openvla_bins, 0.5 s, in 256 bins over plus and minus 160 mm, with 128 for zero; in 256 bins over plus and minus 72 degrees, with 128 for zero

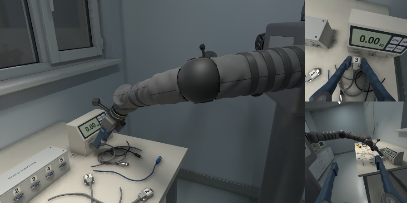R 220 -146 1013, -44 40 -80, -89 -9 44, 124. L -214 164 846, -51 70 50, 41 -31 86, 30. Camera 1290, -3 -94 -33

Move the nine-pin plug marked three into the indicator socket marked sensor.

128 128 128 128 128 128 255 125 132 130 128 128 128 0
